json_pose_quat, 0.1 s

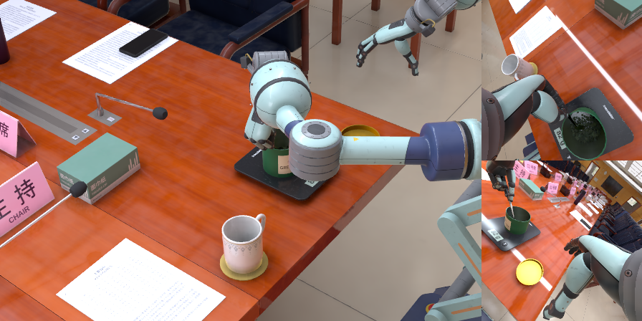R 465 -73 965, -1 0 -100, 97 26 -1, 96, tips 15 -21 117, 21 115 119, 4 116 120, -13 115 117. L 584 254 893, 0 -48 -88, 2 -88 48, 0, tips 16 -41 124, 19 -52 125, 7 -45 63, -10 -44 56. Camera -331 1417 2041, 51 -59 -63, -78 -62 -5
{"right": {"position": [0.465, -0.073, 0.965], "rotation": [0.002, -0.610, -0.793, 0.005], "gripper": 0.096, "thumb": [0.015, -0.021, 0.117], "index": [0.021, 0.115, 0.119], "middle": [0.004, 0.116, 0.120], "ring": [-0.013, 0.115, 0.117]}, "left": {"position": [0.584, 0.254, 0.893], "rotation": [0.249, 0.969, 0.010, -0.001], "gripper": 0.000, "thumb": [0.016, -0.041, 0.124], "index": [0.019, -0.052, 0.125], "middle": [0.007, -0.045, 0.063], "ring": [-0.010, -0.044, 0.056]}}

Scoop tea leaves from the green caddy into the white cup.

{"right": {"thumb": [0.015, -0.022, 0.118], "index": [0.021, 0.116, 0.119]}, "left": {"position": [0.583, 0.250, 0.886], "rotation": [0.290, 0.957, 0.012, -0.007], "thumb": [0.020, -0.059, 0.116], "index": [0.020, -0.034, 0.117]}}
